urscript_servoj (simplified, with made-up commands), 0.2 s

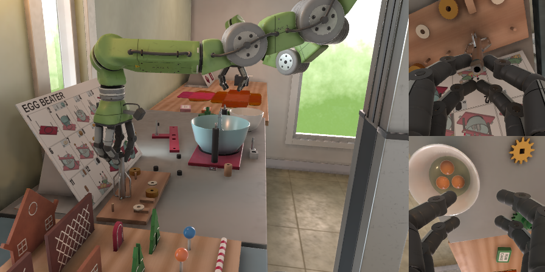R joints 37 -8 43 84 105 165 78, 392 -433 1007, 0 0 -100, 98 -18 0, 46, tips 19 -31 146, 18 31 146, -18 31 147, -18 -31 147. L joints 12 30 28 32 144 110 23, 623 311 942, 0 0 -100, 33 94 0, 12, tips 18 14 146, 18 -14 147, -18 -7 147, -18 6 147. Torso joints 843. Base. Camera 283 1093 1269, 14 -94 -31, -99 -16 3
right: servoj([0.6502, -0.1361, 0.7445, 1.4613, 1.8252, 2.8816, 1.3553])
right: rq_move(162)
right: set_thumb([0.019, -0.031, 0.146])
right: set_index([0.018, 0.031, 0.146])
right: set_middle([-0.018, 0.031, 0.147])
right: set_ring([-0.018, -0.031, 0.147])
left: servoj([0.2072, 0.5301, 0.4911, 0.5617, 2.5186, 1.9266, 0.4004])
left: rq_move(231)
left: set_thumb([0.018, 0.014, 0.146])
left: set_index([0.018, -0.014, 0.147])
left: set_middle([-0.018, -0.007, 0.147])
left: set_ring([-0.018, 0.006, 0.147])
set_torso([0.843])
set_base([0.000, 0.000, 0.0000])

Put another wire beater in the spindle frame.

right: set_middle([-0.018, 0.031, 0.146])
left: servoj([0.2072, 0.5292, 0.4921, 0.5623, 2.5182, 1.9272, 0.4001])
left: rq_move(255)
left: set_thumb([0.018, -0.016, 0.129])
left: set_index([0.018, 0.027, 0.119])
left: set_middle([-0.018, 0.031, 0.118])
left: set_ring([-0.018, -0.032, 0.117])
